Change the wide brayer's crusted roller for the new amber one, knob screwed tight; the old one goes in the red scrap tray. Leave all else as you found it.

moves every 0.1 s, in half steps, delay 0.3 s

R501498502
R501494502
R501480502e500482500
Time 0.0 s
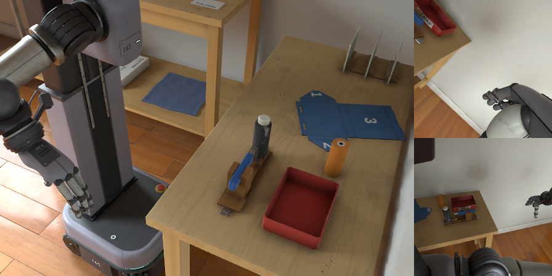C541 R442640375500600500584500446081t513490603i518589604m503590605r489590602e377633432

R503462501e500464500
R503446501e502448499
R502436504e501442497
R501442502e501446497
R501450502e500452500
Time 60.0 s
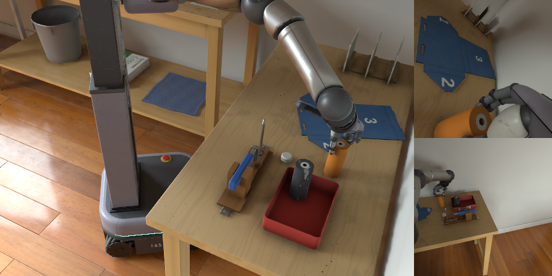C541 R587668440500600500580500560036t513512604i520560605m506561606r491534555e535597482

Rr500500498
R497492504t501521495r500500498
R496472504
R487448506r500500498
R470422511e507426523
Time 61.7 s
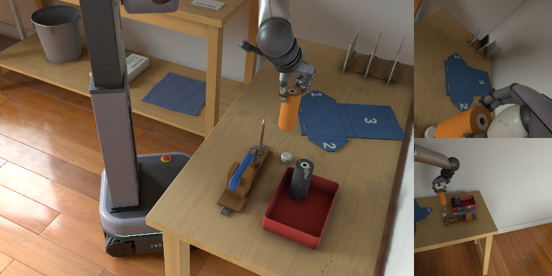C541 R552635451501600500580499560033t512514604i520559605m505560605r491536547e532560501

R489502505
hold
hold
hold
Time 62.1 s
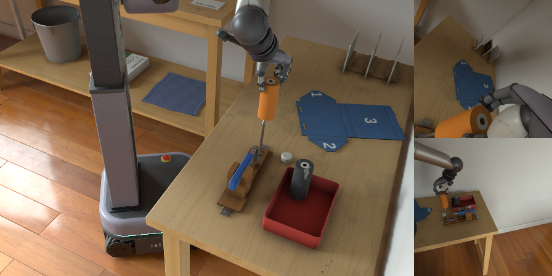C541 R541632454501600500580499560033t512514604i520559605m505560605r491536547e530556503

R499506503
R498516505
R498522505
R498524505
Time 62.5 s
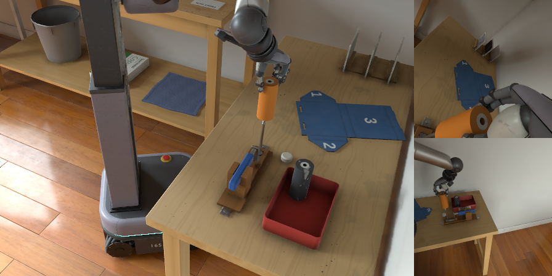C541 R541633454500600500580500560033t512514604i520559605m505560605r491536547e530556503

R499524503
R499526503
R499534503
R499546503
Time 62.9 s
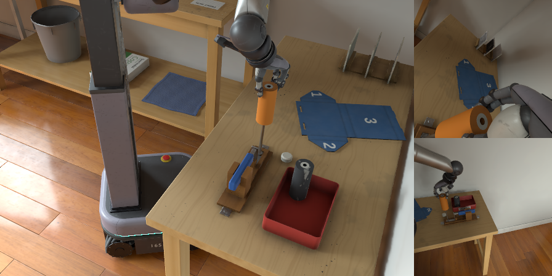C541 R541637454500600500580500560033t512514604i520559605m505560605r491536547e531558502

R498564501
R500580500
R500586500
R501582502
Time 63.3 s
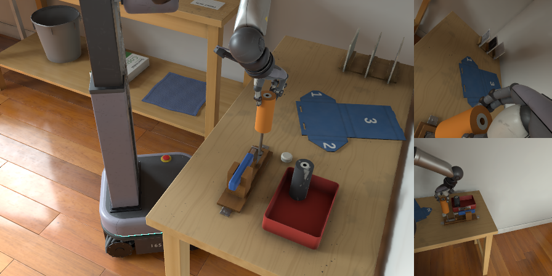C541 R541644454500600501580500560033t512514604i520559605m505560605r491536547e532561500

R499566503
R499546503
R499522503
hold
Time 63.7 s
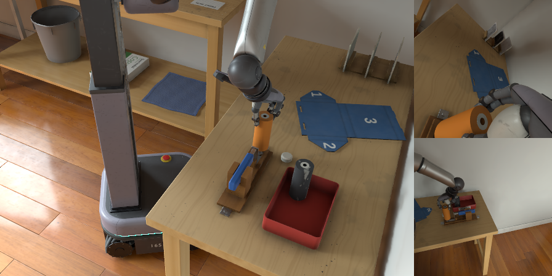C541 R541660454500600501580500560033t512514604i520559605m505560605r491536547e534568494

hold
R498500501t502516497i498492498m500492498
Rt501506499i499497499m500497499
R498500501500498500500t500499500i500501500m500501500
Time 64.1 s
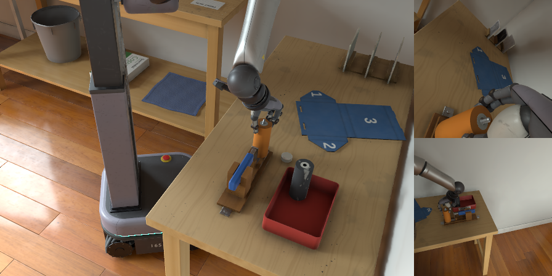C541 R541664454500600500580500560033t512514604i520559605m505560605r491536547e535572492

Rt500498500i501502500m500502500
Rt500497500i500503500m500503500
R499494503t500496500i500504500m500504500
R501470502t500491500i500512500m500511500r500499504
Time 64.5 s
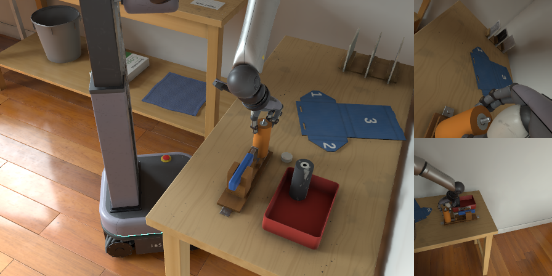C541 R541664454500600500579500561036t512512604i520560605m505562605r491536547e535572492

R505444502t500494500m500509500
R526442498498484501500t500497500r500499504
R548462494498464501500r500499505
R561498492500428500500i499500500
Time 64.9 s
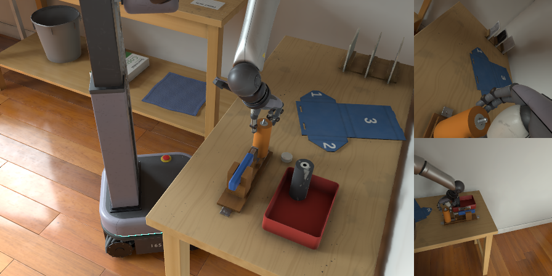C541 R541661454500600500579500561050t512506604i520569605m505569605r491535549e535571492

R560528490500402500500r500500504
R552550492500384500500r500500502
R545560496500384500500
R535578498500408500500
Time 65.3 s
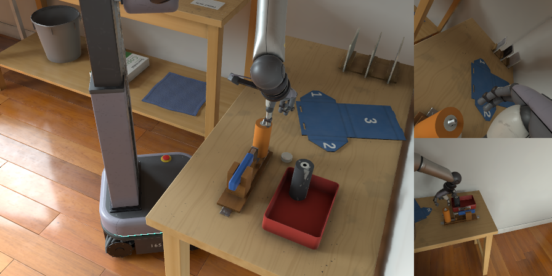C541 R549657453500600500558500581055t512505604i520573605m505573605r492534554e535571494

R527590500500438500500
R515584499500468500500
R506566499
R501538502
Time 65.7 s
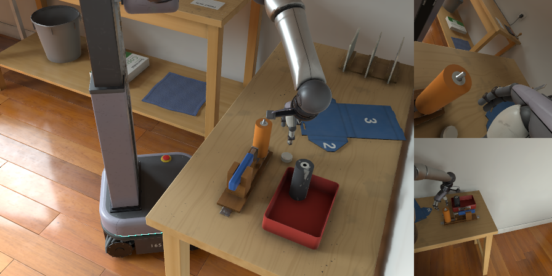C541 R557669452499600500497500600055t512505604i520573605m505573605r492534555e537587489

R499516503
R499502503499500498500
hold
hold
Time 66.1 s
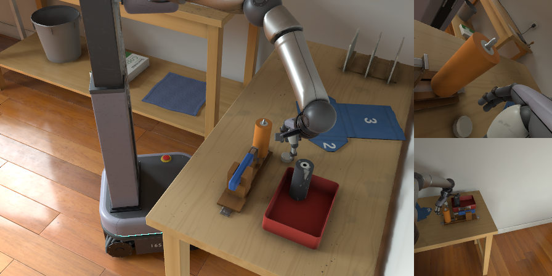C541 R559680451499600500488500599055t512505604i520573605m505573605r492534555e536599486

R500496500
hold
hold
hold
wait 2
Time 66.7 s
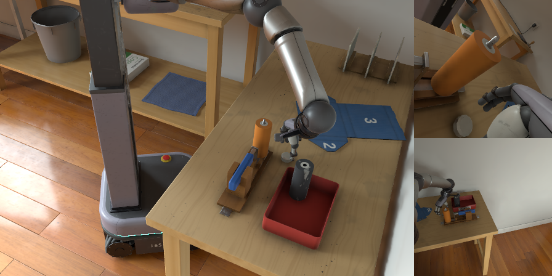C541 R559680451500600500488500599055t512505604i520573605m505573605r492534555e536600485

R499498503
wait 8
R498500501
hold
hold
hold
R499512503500496500500t500505500i500496500m500496500
R497526504500494500500t500506500i500495500m500495500
R496536502500494500500i500495500m500495500
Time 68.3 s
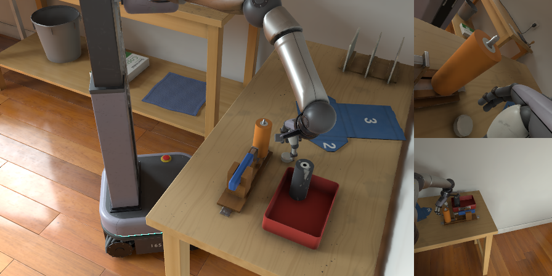C541 R559680451500600500488500599055t512505604i520573605m505573605r492534555e536600485

R496534502500496500500t500505500i500495500m500495500
R498520501t500504500i500495500m500495500
R499508503t500504500i500495500m500495500
Rt500504500i500495500m500495500
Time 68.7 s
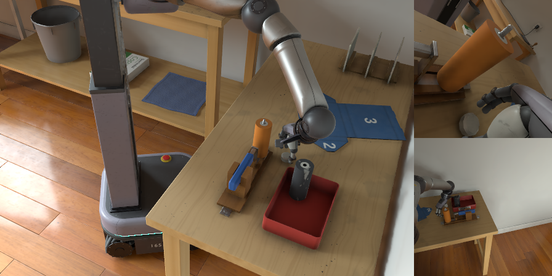C541 R559685451500600500485500599045t512510604i520568605m505568605r492534555e536603485

Rt500504500i500495500m500495500
Rt500504500i500495500m500495500
Rt500504500i500495500m500495500
Rt500504500i500495500m500495500
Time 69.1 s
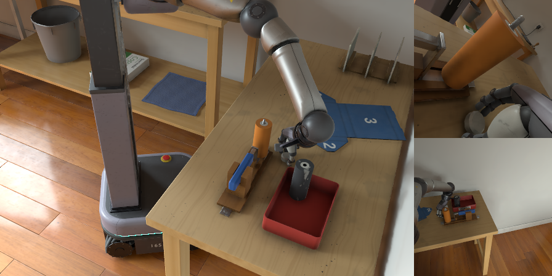C541 R559687451500600500484500599034t512515604i520562605m505562605r492534555e535606484

Rt500504500i500495500m500495500
Rt500499500i500495500m500497500
Rt500505499i500498499m500498499
Rt501511498i500497499m500497498r500500498
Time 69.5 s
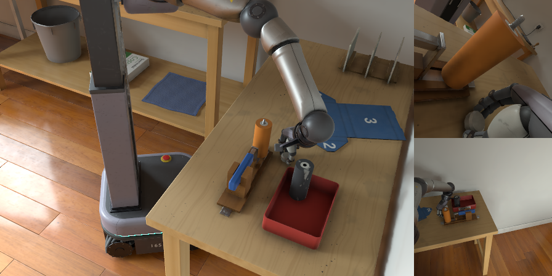C541 R559687451500600500484500599025t512518605i520556606m505557606r492534555e535606484

Rt502517496i499496498m500495497
Ri499494498r500500497
Ri499492498m500493498
Rr500500498
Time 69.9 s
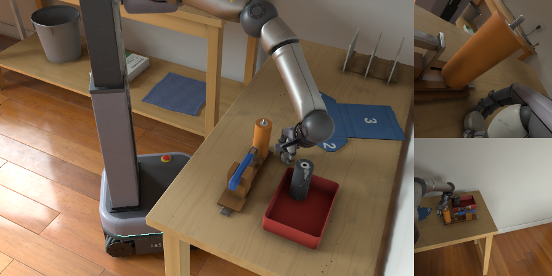C541 R559687451500600500484500599023t512519604i520555605m505555605r492534555e535606484

R498492501r500500498
R498472501r500500498
R499448503499496498500
R499424503499484498500r500500498
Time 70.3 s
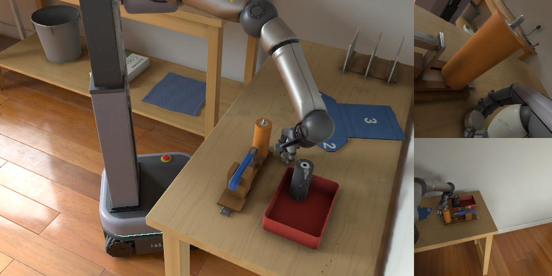C541 R559687451500600500484500599022t513521604i520555605m505555605r492534552e535606484

R498412501500464500500
R498418501500432500500
R498430501501406502500r500501498
R499442503501392502500
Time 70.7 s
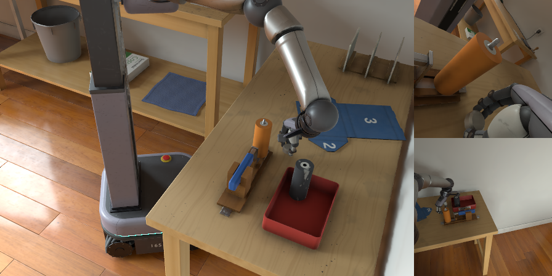C541 R559678451501600500478500598022t513521604i520555605m505555605r492534550e537600486

R499450503499388503500e519474557
R497454504500386500500e522468572
R495456503500386500500r500501499e519464589
R488458504500386500500e517470607
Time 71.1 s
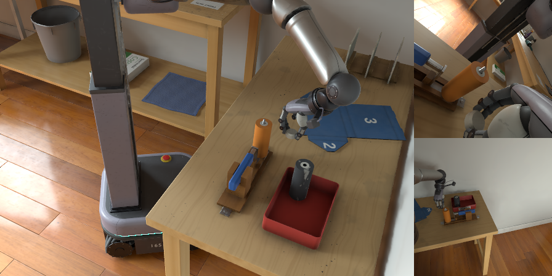C541 R559665451500600500429500571022t513521604i520555605m505555605r492535548e540595493

R485460505500386500500e512476619
R478464504499384503500e501480629
R471468505499384503500e491470621
R463476507498386501500e480458608
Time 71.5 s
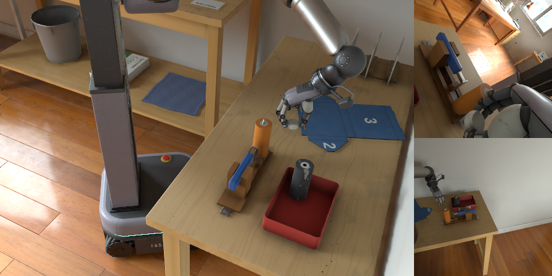C541 R558658451501600501400501507022t513521604i520555605m505555605r491536547e543589508

R457482508500386500500
R450488507500386500500
R445490507499392503500
R443492506496414502500
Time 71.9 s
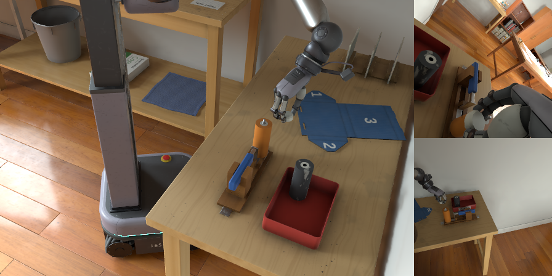C541 R553654452501600501420501440022t513521604i520555605m505555605r491536547e542583530

R450494507496442502500
R467496505498470501500
hold
hold
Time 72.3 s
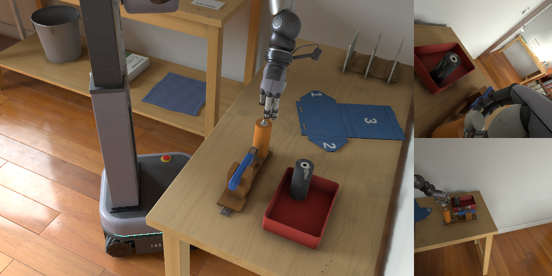C541 R543652453500600500470500405022t513521604i520555605m505555605r491536547e535568537

hold
hold
R497508499
R497516499
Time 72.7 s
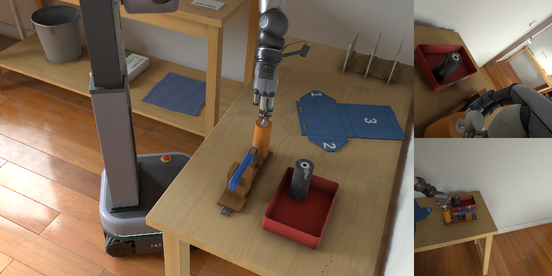C541 R541652454500600500478500402022t513521604i520555605m505555605r491536547e533561535

R497518499
R500514500
R499510503
R499510503
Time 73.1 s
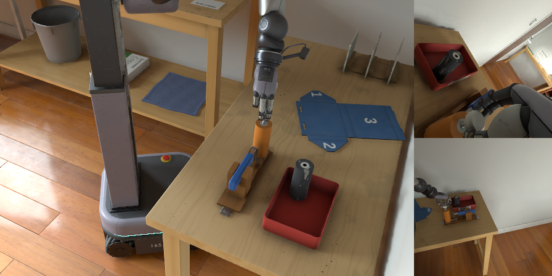C541 R541654453500600500478500402022t513521604i520555605m505555605r491536547e533562534

R499508503
R498508501
hold
hold
